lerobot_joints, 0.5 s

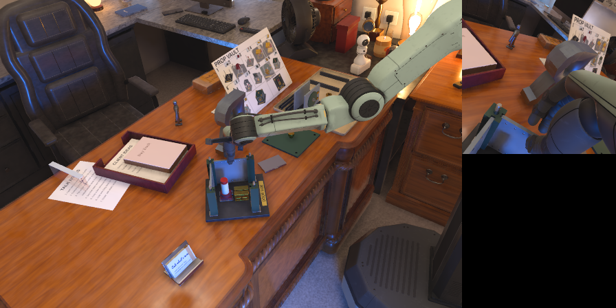R joints -33 42 48 -42 -88 99, 727 247 137, 15 -1 -99, 45 -89 7, 14, tips 20 40 149, 31 73 150, 8 73 150, -13 49 79. Torso joints 727. Base. Camera 272 1117 983, 35 -68 -65, -91 -40 -8
{"j1.pos": -32.8, "j2.pos": 42.4, "j3.pos": 48.2, "j4.pos": -41.7, "j5.pos": -88.5, "j6.pos": 98.8, "grip.pos": 12, "thumb_x.pos": 19.6, "thumb_y.pos": 39.8, "thumb_z.pos": 148.5, "index_x.pos": 31.0, "index_y.pos": 72.9, "index_z.pos": 150.2, "middle_x.pos": 8.2, "middle_y.pos": 72.6, "middle_z.pos": 150.3, "ring_x.pos": -13.2, "ring_y.pos": 48.7, "ring_z.pos": 79.0, "t1.pos": 727.1, "forward.pos": 0.0, "left.pos": 0.0, "turn_left.pos": 0.0}

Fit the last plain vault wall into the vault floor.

{"j1.pos": -28.4, "j2.pos": 32.9, "j3.pos": 70.4, "j4.pos": -40.4, "j5.pos": -91.9, "j6.pos": 84.1, "grip.pos": 12, "thumb_x.pos": 19.6, "thumb_y.pos": 39.1, "thumb_z.pos": 149.2, "index_x.pos": 31.1, "index_y.pos": 73.0, "index_z.pos": 150.2, "middle_x.pos": 8.2, "middle_y.pos": 72.7, "middle_z.pos": 150.3, "ring_x.pos": -13.3, "ring_y.pos": 48.8, "ring_z.pos": 79.2, "t1.pos": 727.1, "forward.pos": 0.0, "left.pos": 0.0, "turn_left.pos": 0.0}
